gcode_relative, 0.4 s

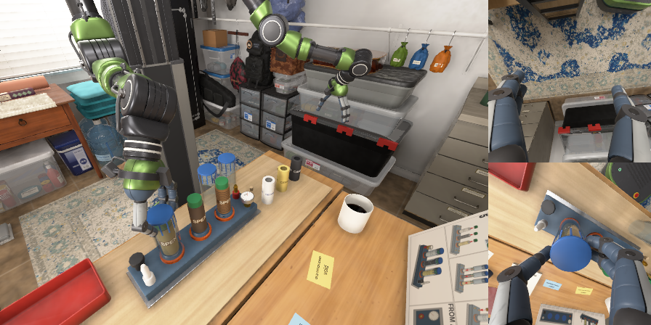R 659 -228 1018, -1 0 -100, -74 67 1, 47, tips 0 -32 145, 12 32 146, -12 33 146. L 442 593 970, 0 0 -100, -100 0 0, 126, tips 0 75 145, 12 -74 147, -12 -74 147. Base. Camera 1014 -248 1383, -68 44 -59, 55 84 -1

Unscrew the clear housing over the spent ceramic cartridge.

T1 G91 G1 X0.9 Y0.2 Z-0.3 A-0.1 B-0.2 C22.1 S34.6
T1 M100 (thumb) 0.0 -25.2 6.3
T1 M100 (index) 0.0 22.2 5.2
T1 M100 (middle) 0.0 22.2 5.1
